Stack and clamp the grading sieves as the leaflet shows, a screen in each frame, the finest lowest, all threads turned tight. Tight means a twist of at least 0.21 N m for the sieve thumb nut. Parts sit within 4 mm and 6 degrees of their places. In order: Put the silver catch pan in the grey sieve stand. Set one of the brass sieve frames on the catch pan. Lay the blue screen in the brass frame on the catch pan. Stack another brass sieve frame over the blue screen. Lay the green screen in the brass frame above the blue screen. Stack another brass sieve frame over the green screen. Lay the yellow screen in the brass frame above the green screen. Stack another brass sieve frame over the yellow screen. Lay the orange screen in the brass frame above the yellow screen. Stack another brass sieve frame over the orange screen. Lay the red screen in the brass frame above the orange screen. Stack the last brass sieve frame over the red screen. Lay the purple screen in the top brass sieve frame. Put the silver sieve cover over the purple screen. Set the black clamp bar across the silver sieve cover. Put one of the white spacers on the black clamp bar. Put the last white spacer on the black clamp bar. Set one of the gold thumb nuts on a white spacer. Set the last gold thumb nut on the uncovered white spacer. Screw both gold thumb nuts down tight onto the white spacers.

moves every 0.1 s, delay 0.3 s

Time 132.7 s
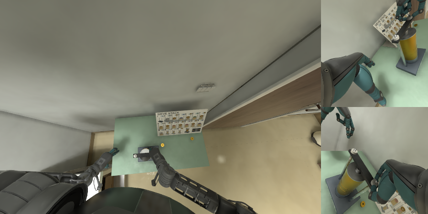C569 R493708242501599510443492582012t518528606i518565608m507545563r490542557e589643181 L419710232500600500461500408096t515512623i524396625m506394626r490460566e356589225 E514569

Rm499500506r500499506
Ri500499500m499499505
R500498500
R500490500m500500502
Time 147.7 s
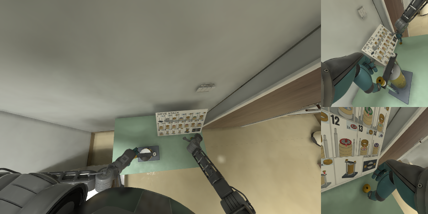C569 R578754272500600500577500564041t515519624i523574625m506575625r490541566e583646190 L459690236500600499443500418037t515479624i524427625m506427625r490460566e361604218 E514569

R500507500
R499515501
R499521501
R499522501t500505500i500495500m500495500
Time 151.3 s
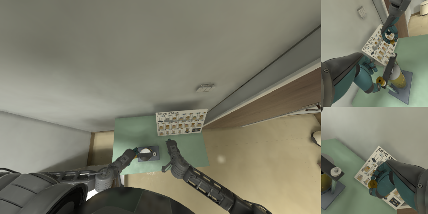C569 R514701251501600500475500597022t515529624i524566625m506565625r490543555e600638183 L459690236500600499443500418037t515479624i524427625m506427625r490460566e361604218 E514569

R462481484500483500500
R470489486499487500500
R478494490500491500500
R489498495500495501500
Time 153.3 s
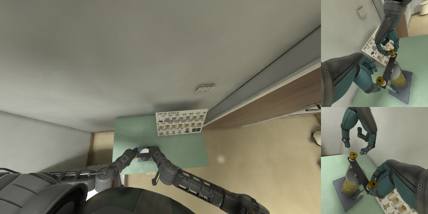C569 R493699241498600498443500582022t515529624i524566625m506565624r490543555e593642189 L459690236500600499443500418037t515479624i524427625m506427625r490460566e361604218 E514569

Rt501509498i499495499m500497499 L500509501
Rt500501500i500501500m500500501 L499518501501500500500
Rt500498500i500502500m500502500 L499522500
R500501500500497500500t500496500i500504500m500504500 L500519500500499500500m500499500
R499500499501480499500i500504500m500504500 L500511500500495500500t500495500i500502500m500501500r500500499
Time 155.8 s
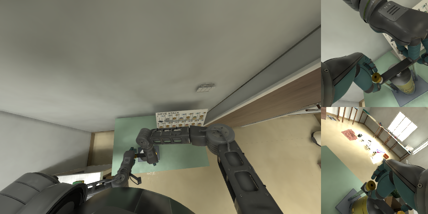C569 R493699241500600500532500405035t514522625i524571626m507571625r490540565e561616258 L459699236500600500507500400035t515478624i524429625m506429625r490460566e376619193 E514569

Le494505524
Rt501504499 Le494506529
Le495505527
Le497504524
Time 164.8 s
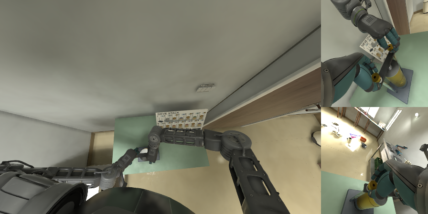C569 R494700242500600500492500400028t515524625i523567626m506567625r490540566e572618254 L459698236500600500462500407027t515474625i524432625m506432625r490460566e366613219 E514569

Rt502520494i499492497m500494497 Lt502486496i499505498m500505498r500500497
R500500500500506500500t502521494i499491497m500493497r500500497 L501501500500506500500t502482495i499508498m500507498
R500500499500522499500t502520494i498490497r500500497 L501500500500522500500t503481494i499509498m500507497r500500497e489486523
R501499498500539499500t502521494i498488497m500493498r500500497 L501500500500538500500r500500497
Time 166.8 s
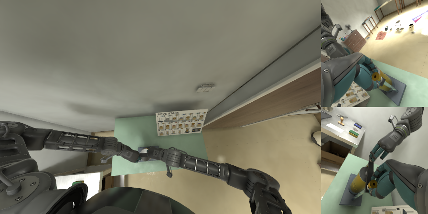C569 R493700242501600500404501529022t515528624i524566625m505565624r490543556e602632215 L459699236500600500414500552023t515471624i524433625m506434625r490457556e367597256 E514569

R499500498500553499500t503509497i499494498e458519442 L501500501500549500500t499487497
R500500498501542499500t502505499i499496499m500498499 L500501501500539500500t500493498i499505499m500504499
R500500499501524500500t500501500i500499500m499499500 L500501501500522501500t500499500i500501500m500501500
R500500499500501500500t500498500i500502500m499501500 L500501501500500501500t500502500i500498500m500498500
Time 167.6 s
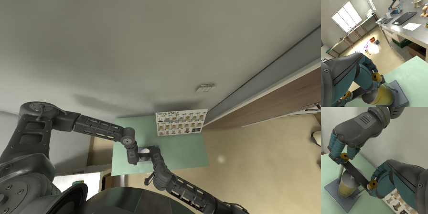C569 R493700241501600500457500590027t515526624i524568626m505567625r490543556e587644181 L459699237500600500477500597027t515473624i524430625m505431625r490457555e383602274 E514569

R501499501500452501500i500502500r500499501 L499499500500454499500i500501500r500502506
R500499500500457502500i500501499r500498505 L500499499500458499500m501500500r500503507
R500500500500461501500m501501500r500499505 L500500498500463499500r500502506
R500499501499465501500r500499506 L500500499500467499500t500501500r500500505
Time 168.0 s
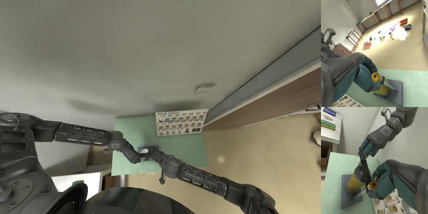C569 R493700241501600501409501542034t515522624i524571626m505570625r490543556e600636205 L458699237499600500421500562033t515476624i524429625m505429625r490458558e370597261 E514569

R500500501499468501500i500499500r500499505 L500499499500470500500
R500500500499469501500r500499505 L500499499500471500500
R499500500500469501500 L499500499500470500500r500500501
R499499500500468501500 L499501499500470500500
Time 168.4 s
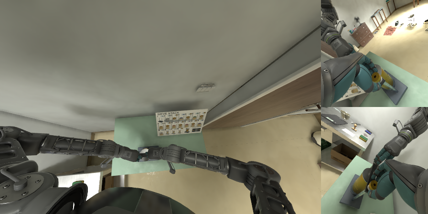C569 R494700241500600500400500499034t515522624i524572625m506571625r490541562e602629222 L459699236500600500403500523034t515477624i524429625m506429625r490460565e365596252 E514569

R499500500500468500500 L500501498500470500500
R500500500500463500500 L501500499500465500500e499511477
R499500500500456501500 L501500499500458500500
R499500501500450502500 L502500500500452499500
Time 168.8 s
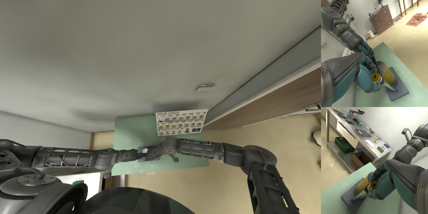C569 R494700242500600500413500451034t515522624i524571625m506571625r490541566e595621241 L459699236499600500403499476034t515478624i524429625m506429625r490460566e361599238 E514569

R499501500500447501500e453493528 L502500500500448499500
R498501500500447501500t500505500i500496500m500496500 L501500500501448500500t500495500i500505500m500505500
R498500500501449501500 L501500500501451500500
R499500500501460501500i500496500 L501501499500461500500i500505500m500505500e519529469
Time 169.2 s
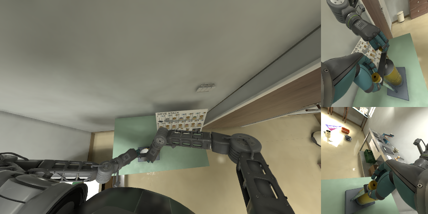C569 R494700242500600500461500408034t515522624i524571625m506571625r490541566e580618252 L459699236500600499436500423034t515478624i524429625m506429625r490460566e363607226 E514569

R499500500500478500500t500501500i500501500m500501500 L501501499500479500500t500499500i500501500m500501500
Rt500508498i499498499m500498499r500500499 Lt501490498i499504499m500504498r500500498
Rt501518495i499493498m500493498r500500497 L500500499t502481494i499508497m499508496r500500497
Rt502528490i498487496m500488495 Lt502480493i499509497m499509496
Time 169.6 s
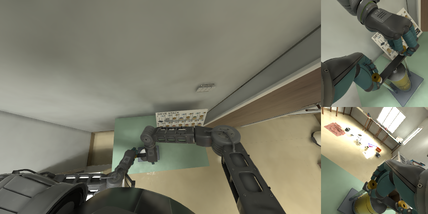C569 R493700243500600500514500401028t516525625i524567625m506568625r490541566e567617257 L459699236501600500483500401026t514474624i524433626m506433625r490460566e368616215 E514569

R500500498t503531488i498486496m500488495r500500497 Lt502481494i499510497m500510497r500500497
Ri498485496r500500497 Lr500500497
Rt503528490i498486496m499491497 L501499500t502481494i498511497
Rt503525491i499487496m499492497r500500497 Lt501481495i498509498r500500497
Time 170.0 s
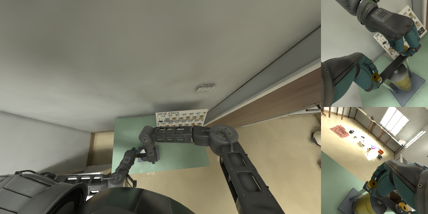C569 R493700243500600500516500401021t515528624i523566624m506564623r490541563e565616257 L459699236500600500485500401022t515472624i524435625m506434624r490460563e369618214 E514569

Rt503522493i499490497m500494498r500501497 Lt501483495m499508497
Rt502518495i499492498m500497499 Lt501485496i499508498m499507497r500499497
Rt502515496i499494499m500498500r500501497 Lt501487496i500506498m500506498
R501500498500502500500t502512497i499495499m500499500 L501500500500502500500t501489497i500505498m500505498r500499498
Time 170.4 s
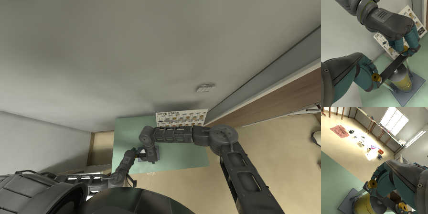C569 R493700243500600500516500401021t515528624i524565625m506563623r490541559e565616257 L459699236500600500485500401022t515472624i523435625m506435625r490459559e369618214 E514569

R501500498500517500500t502510498i499495499m501500500r500501498e515500497 L501500500500516500500t501490498i499505499m500504499r500499498
R501500499500534500500i499496499 L500499499500533500500
R502499499500547499500t502510498 L500499499500546500500t501488497i499505499m500505498r499499499
R502500498499553499500m500499500 L500500499500551501500
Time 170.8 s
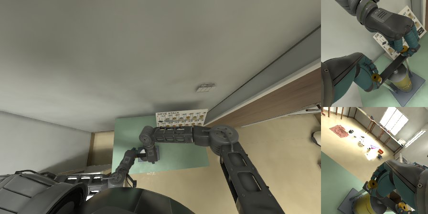C569 R493700243500600500508500400023t515527624i524565625m506564624r490542556e567616257 L459699236500600500477500403023t514473624i524435625m506435625r490458557e368616216 E514569

R502499498499555499500e549505474 L499500499499552500500t500490497
R502499497499554499500t504510498 L499500500499551500500t500491498i499505499m500504499
R501499497499547500500 L499499500500545500500
R501499496499539500500 L500499500500537500500t500490497m500505498
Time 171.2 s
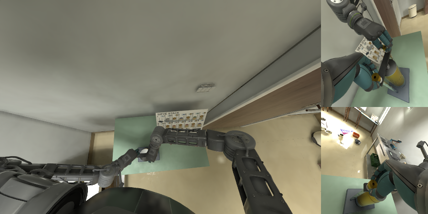C569 R493700243501600501443501418023t513527624i524566625m506565624r490543556e585619249 L459699236499600500421500439023t515472624i524435625m506434625r489457556e362604231 E514569

R501499496499534500500t506509498 L500500500500532500500t500490498
R501499496499533500500 L500500501500530500500t500491498
R501499497499532500500 L500500501500529500500t499492498
R500499497499531500500 L500500501500529500500m500504499
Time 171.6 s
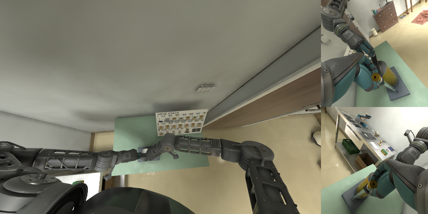C569 R494700242501600500408501461023t513527624i523566625m506565625r490543556e597621239 L459699236500600501400500490023t515472624i523434626m506434625r489457556e361598242 E514569

R500499498500531500500t504509498m499496499 L500500501500530500500t498492498i500505498
R500499498500535500500t504511497i499495499m499495498 L500500501500534501500t498493498
R500500498500540500500 L500500501500538501500
R500500499500544500500t503512497i499493498m500493498 L501500501500542501500
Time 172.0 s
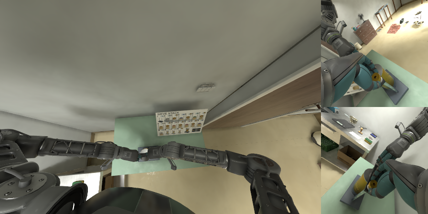C569 R494700242501600500400501503023t516528624i523566625m506566625r490543556e602627225 L459699236501600501405500531024t516472624i524434626m506434625r489457556e365597252 E514569

R499500499500549499500 L501500501500547501500t498491498i499507499m500505498
R500500499500552499500t503513497i499492498e470526433 L501500501500551501500t498489497i498508498e537512540
R500500499500552499500i499493498 L501500501500551501500m500506498
R501500500500546500500t502509498i499495499m500495498 L501500502500545501500t499492498i499505499m500504499
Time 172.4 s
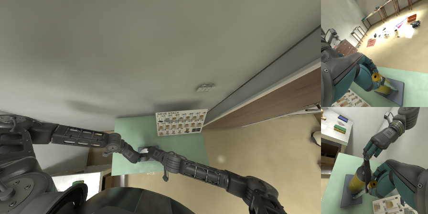C569 R493700241500600500418501558022t516528624i523565625m505566625r490543556e599638200 L459699237501600501437500577023t516472624i524434625m506434625r489457556e373599265 E514569

R500500499500530500500t500502500i500498500m500499500 L501500501500528501500t500498500i500502500m500501500
R501500499500509500500t500498500i500501500m500501500 L501500501500508501500t500502500i501499500m500499500
R501500500501483500500t500496500i500503500m500503500e517495517 L500500501500484501500t500504500i500497500m500497500
R501500499501463500500t500496500i500504500m500504500 L500500501500465501500t500505500i500496500m500496500
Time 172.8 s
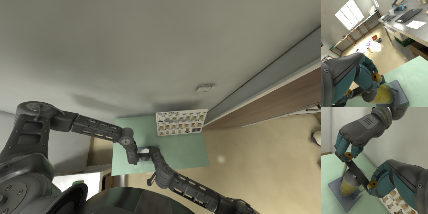C569 R493699241500600500465500594023t516528624i523566625m505566625r490543556e585645181 L459699237501600500490500599024t516472624i524433626m506434625r489457556e386602278 E514569

R500500500501452501500 L499500500500452501500
R499499500500449501500e535476563 L498500499500449500500t500502500
R500498501500451501500t500499500r500499502 L498500499500452499500r500501502
R501498501500456501500t500499500r500499505 L499500499500457499500r500501505
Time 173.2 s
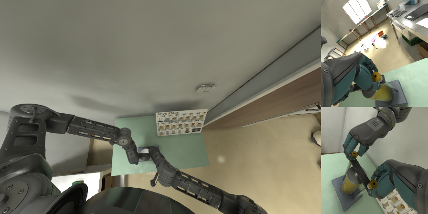C569 R493700240501600500431500572031t516524624i524570626m505570625r490543556e595641192 L459699237500600500452500588032t516476624i525429626m506430626r489457556e377600270 E514569

R500499500500460502500m501500500r500499505 L500500498499462499500r501503506
R500500500499465502500t499499500i500501500r500499506 L500499497499466499500i499500499r501502506
R499499501499468501500r500499505 L499499499500469500500r501501505
R499499500500469501500m500501500r500499505 L500500498500470500500m500499500r500500504
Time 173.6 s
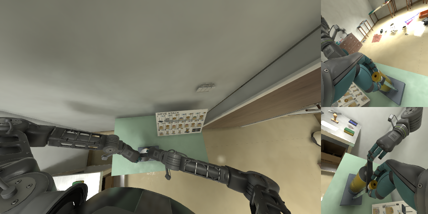C569 R494700241501600501402501518032t516523624i524570626m506571625r490542560e603631218 L459699237500600500410500543033t516477624i525428626m506429626r489459560e367597257 E514569

R499499500500469501500 L500501499500470500500t499501500
R500500500500469501500 L500501499500470500500
R499500500499469500500 L500500499500470500500
R499500500500466500500 L500500499500466500500
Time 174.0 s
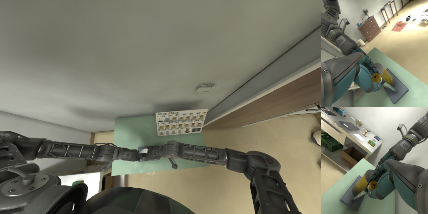C569 R494700242500600501402500479034t515523624i524571626m506571625r490540565e601624232 L459699236500600500400500506033t516477624i524429625m506429626r490460565e363597248 E514569

R499500500500459501500 L500500499500459500500e500514474
R499501500500453501500 L501500499500453500500
R499500501500449501500 L502500500501449499500
R499500500500447501500t500505500i500494500m500495500e452493524 L502500499501448499500t500495500i500504500m500506499
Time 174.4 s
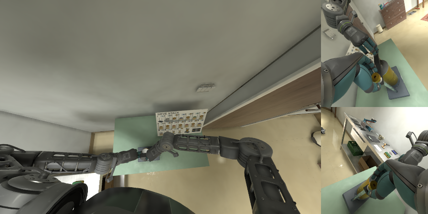C569 R494700242501600501422501438034t515523624i524571626m506572625r490540566e593618245 L459699236499600500408499461034t515478624i524429625m506428626r490460566e361600237 E514569

R499501499500449501500 L502500499500449500500
R499501500500456501500t500501500i500494500m500495500 L501500500500456500500
R498500499500473501500t500504499i500499499m500499499 L500501499500473501500t500501500i500503500m500503500e515521479
R499500499t500512497i499496498m500497498r500500498 Lt501494499
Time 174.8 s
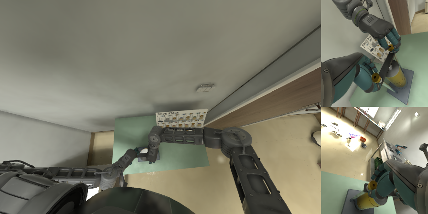C569 R494700242500600500490500400029t515524625i524567626m506568625r490540566e571615257 L459699236500600500463500407028t515475624i524431625m506433625r490460566e366613219 E514569

Rt501518496i499494498m500495498r500500497 Lt502483495i499507498m500508497r500499498
R500500499500504500500t501516496 L501500499500504500500r500500497
R500500499500520499500t502518495i499492498m500495499r500500497e518501496 L501500499500520500500
R501500499500537499500t502519494i499491497m500495498r500500497 L501500500500537500500t502484495i499506498m500507497r500500497
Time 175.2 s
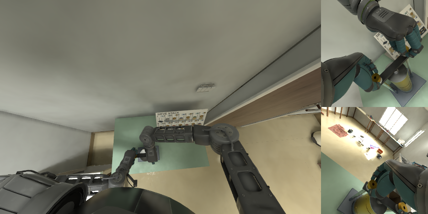C569 R493700243500600500514500401024t515526624i523566625m506565624r490540564e565615258 L459699236500600500486500401024t515473624i524434625m506435625r490460565e370618214 E514569

R502499499500549499500t503521494i499489497m500494498 L500500500499548500500m500508497r500500497
R502499498499554499500t504520494r500500497e550505478 L500500500499552500500t501483495i499507498
R502499497499555499500t505518495i498490498 L500499500500552500500t501481494i499508498m500509497r500500497
R502499497499553499500t506515496i498493498m500496499r500501497 L500499499500550499500t501478493i499510498m500510496
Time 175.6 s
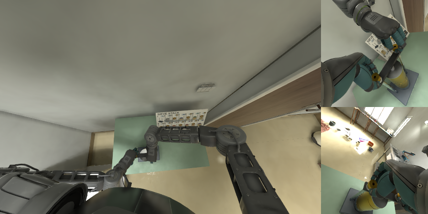C569 R493700243500600501472501404022t513528624i524565625m506564624r490540561e576616255 L459699236499600500446500416022t516472623i523434624m506435624r490460561e364610224 E514569

R502499497499546500500t506513497i498494499m500497499 L500500499499543499500t500479493r500499497
R501498497499538500500t507511498i499495499r500501498e529512467 L500500500499536500500t500479493i499511497m500511496
R501499496499534500500t507509498i499496499m500498499r500501498 L500499500500532500500t500481494i499510497m500510496r500499498
R501499496499533500500t507508499e520519460 L500499500500531500500t499483495i499508498m500509497r500499499
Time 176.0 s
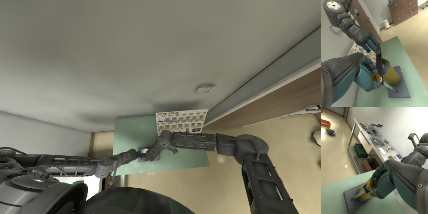C569 R494700243501600500420501440022t512527624i524565625m506564624r490541558e590617248 L459699236500600501407500463022t516471624i524434625m506435625r490460559e361601234 E514569

R501499497500532500500t506507499i500497499m500499500r499501500 L500500501500530500500t499485496m500508497r500499499
R501499496500532500500t505506499i500496499 L500500500500530500500t499486496i498506498r500499499
R501499497500533500500r500500502 L500500501500531500500t498488497m500506498r500499499
R500500497499536500500 L501500501500534501500t498490497i499505499
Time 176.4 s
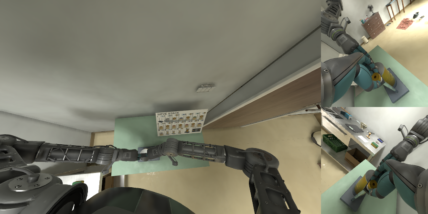C569 R493700242500600500401500487024t514527625i523566626m506565624r490542556e601625231 L459699236500600500401500513022t516471624i524434625m506435625r490458556e363597248 E514569

R500500498499539499500t502505499 L501500501500538501500
R500500499500543499500t502506499m500496498 L501500501500542501500e525505536
R501500499500549499500 L501501501500547500500
R501500500500553499500m500495498 L501501501500551500500
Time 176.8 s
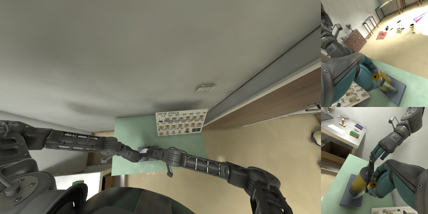C569 R493700241500600499406501534023t516527624i524565625m506566625r490542558e602634211 L459699236500600500417500556023t516471624i524433625m507435625r490457555e369597260 E514569

R501500500500552499500t502507499i499496499e461520442 L501500501500551501500
R501501500501543499500t501504499i499497499m500497499 L501500501501542501500t499494499i499504499m500504499
R501500499501525499500t500501500i500499500m500499500 L501501501501524501500t500499500i500501500m500501500
R501500499501504500500t500498500i500502500m500502500 L501501501500503501500t500502500i500498500m500498500
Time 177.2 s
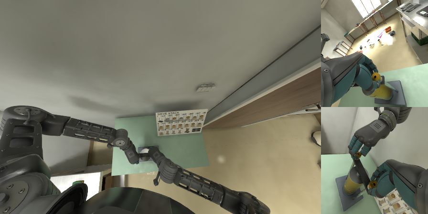C569 R493700241500600499449501586023t516528625i524565626m506567625r490542558e590643186 L459699237501600500470500595023t516471624i524433625m507434625r490457555e382601274 E514569

R502500500501479500500t500496500i500504500m500504500 L500501501500479501500t500504500i500496500m500496500
R501500500501460501500t500495500i500504500m500504500e537487539 L500501501500461500500e469490476
R501500500500450501500 L499500500500451500500i500498500
R500499500500448501500i500503500m500499500r500500501 L499499500500450500500t500502500i500499500m500498500r500501503
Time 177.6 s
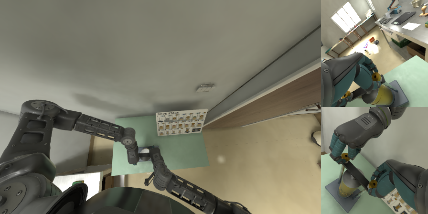C569 R493700241500600500457500590027t516526625i524568626m506569625r490542558e587644182 L459699237500600500479500598027t516473624i524430625m507432625r490457555e384602276 E514569

R500498500500452501500i500502500m500499500r500499504 L499499498500454499500r500502504
R500498500500456502500t499500500r500499505e516473565 L499499498500458499500r500502506
R501499500500461502500m500501501r500499505 L499500498500463499500t499501500r500501506
R501500501500466501500r500499504 L499500498499467499500r500501506
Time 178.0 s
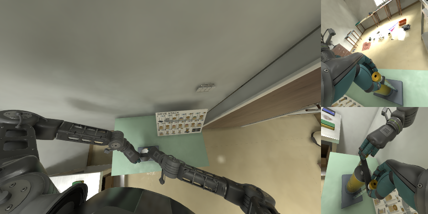C569 R493700241501600500410501543033t516522625i524571626m506570625r490542559e600636206 L459699237499600500422499563033t516476624i524429625m507429625r490458558e371597263 E514569

R499500500499469501500m500501500r500499503 L500500499499470500500
R499500500499470501500 L500499499500471500500
R500499500500470501500 L500500499500471500500r500500501
R499500499500469500500 L499501498500470500500
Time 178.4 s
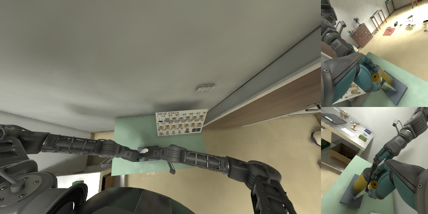C569 R494700241500600500400500495034t515522625i524572626m506571626r490540565e602626227 L459699236500600499402500520033t515477624i524429625m507429625r490460565e364597251 E514569

R499500500500469500500 L500501499500470500500
R499500501500465501500 L501500500500466500500
R500500500500458501500 L501500500500459500500e501515474
R499500501500452501500 L501500499501453500500
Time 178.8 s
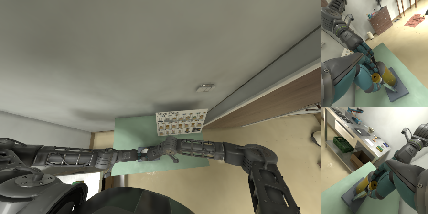C569 R494700242501600501411501454034t515522625i524572626m506572625r490540566e595620242 L459699236500600499402500478034t515477624i524429625m507429625r490460566e361599239 E514569

R498500500500448501500 L501500499501449500500
R499501499500447501500t500506500i500494500m500495500e451494524 L502500499500447500500t500496500i500505500m500505500
R499501500500449501500 L502500500500449500500
R499500501500457501500t500501500i500494500m500495500 L501500500500458500500i500505500m500505500
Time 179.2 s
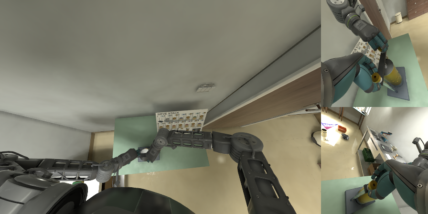C569 R494700242500600500457500410034t515522625i524572626m506572625r490540566e581617252 L459699236500600500434500425034t515477624i524429625m507429625r490460566e363607227 E514569

R498500499500475500500t500503499i499498499m500500499 L500500499500475500500t501500500i499501500m500501500e514519481
R499500499500491500500t500508498i499497499m500499499r500500499 Lt501492498i499503499m500503498r500500499
Rt500514496i499496498m500497498r500500497 Lt502484496i499507498m499508497r500500497
Rt501518495i499493498m500494498 Lt502478494i499510497m499510496
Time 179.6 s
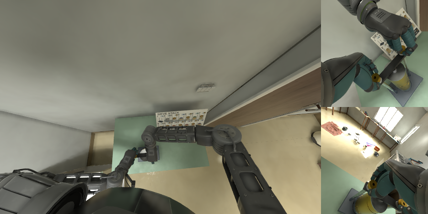C569 R493700242500600499513499401027t516524625i524566626m506566625r490540566e565615258 L459699236500600500485500401027t515475624i524433625m507433626r490460566e369618214 E514569

R500500499500506500500t502521494i499490497m500493498r500500497 L501500499500506500500t502479494r500500497
R501500499500524499500t502522493i499489497m500493498r500500497e523501494 L501500500500525500500i499510497m500510496r500500497
R501500499500544499500 L500500500500544500500t501481495m500510497
R502499499500556499500t504521494r500500497 L499500500500556500500t501484495i499508498m500509497r500500497
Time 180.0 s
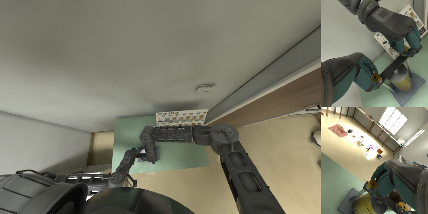C569 R493700243500600500512500401023t515527624i524565625m506564624r490540563e566615258 L459699236500600500484500401023t515472624i524435625m506434625r490460563e369618215 E514569

R502499498499558499500t505518495m499495498r500501497e554505475 L499500499500558500500t501483495r500499497
R502499498499552499500t506517496i498492498 L499500500500551500500t501484495m500508497
R502499497499545499500t507514497i498494499m500496499r500501498 L499500500500543500500t500486496i499507498m500507497r500499498
R501499497499540500500t507512497m500497499r500501498e533512466 L499500500500539500500t499487497m500506498r500499498
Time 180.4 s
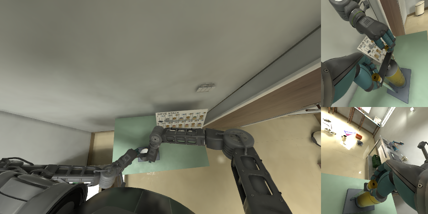C569 R493700243501600500447501415022t512528624i524564625m506564624r490540559e584618251 L459699236500600500424500435023t516472624i524435625m506435625r490460559e362605230 E514569

R501499497499536500500t507511497i499494498m500498499 L500500500500535500500t499488497
R501499497500533500500t506509498i500495498m500498499r500501499e522515464 L500500500500532500500r500499499
R501499497500531500500t506508499i500496499r500501499 L500500501500530500500t499489497i499507498r500499499
R501499496499531500500t506509498i499494498 L500500501500529500500
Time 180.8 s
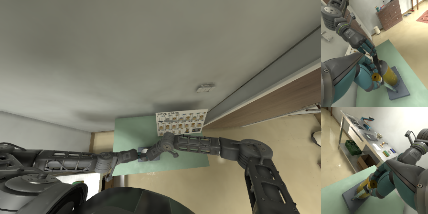C569 R494700242500600500410500457023t513527624i523565625m506565624r490542556e596621240 L459699236499600501401500485023t516472624i524434625m506434625r490458557e361599241 E514569

R501499497499532500500t506511497i499493498m500496499 L500500501499530500500i499506498
R501499497499533499500m500496499 L500500501499532500500
R501499497500534499500 L500500501500534500500
R500499497500537500500t506511497i499491498m500495498 L501501501500536501500t499488497i498508498e521502535
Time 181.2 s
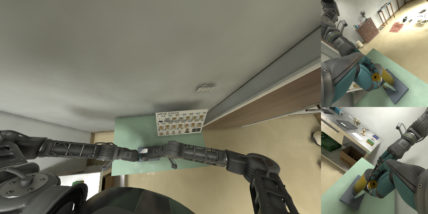C569 R494700242500600500400500499023t514528624i524566625m506565624r490543556e602627226 L459699236500600500404500526023t516472624i524434625m506434625r490457556e365597252 E514569

R500500497500544500500 L501501501500544501500
R500500497499552499500t506512497i498491498 L501500502500552501500t499487496i498509498m500507497
R499500497499556499500 L501501501500555500500
R499500498500553499500t504510498i499493498m500496499e458520440 L501501501500552501500t499490497i499508498m500506498
